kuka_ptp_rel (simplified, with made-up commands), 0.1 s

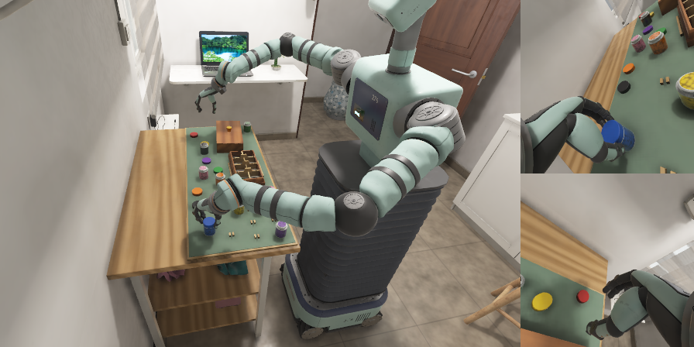R joints 69 83 -76 89 77 -57 77, 569 -459 146, -1 0 -100, 92 -40 -1, 50, tips 12 8 105, 20 71 105, 5 71 105. L joints 65 43 -65 74 84 -49 17, 606 124 54, -1 -2 -100, -77 64 0, 33, tips 12 -15 104, 20 -60 105, 5 -61 104. Torso joints 250. Base. Camera 617 729 695, -20 -77 -60, -98 21 6

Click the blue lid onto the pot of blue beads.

R: PTP_REL {A1 -0.41, A2 -3.68, A3 0.15, A4 -6.43, A5 0.72, A6 2.19, A7 -4.38}
R: GRIP(50.4)
L: PTP_REL {A1 0.11, A2 0.29, A3 -0.01, A4 0.66, A5 -0.18, A6 -0.26, A7 0.64}
L: GRIP(35.3)
L: SET_thumb({thumb_x 0.0, thumb_y 0.9, thumb_z 0.1})
